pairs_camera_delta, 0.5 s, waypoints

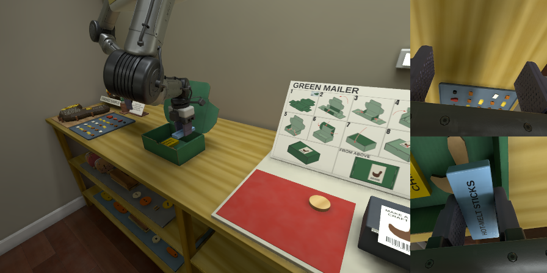R -86 -24 859, 7 89 45, 75 25 -61, 34. L -313 -157 1011, 8 89 45, -65 39 -65, 94. Base. Camera 478, -7 -89 -45

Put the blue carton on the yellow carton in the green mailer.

R: position x=-84 y=-18 z=+84 rotation rx=+0.0 ry=-0.1 rz=-0.1 grip=-2 | L: position x=+0 y=+0 z=+0 grip=+1 | base forward=+0 left=+0 turn_left=+0.0
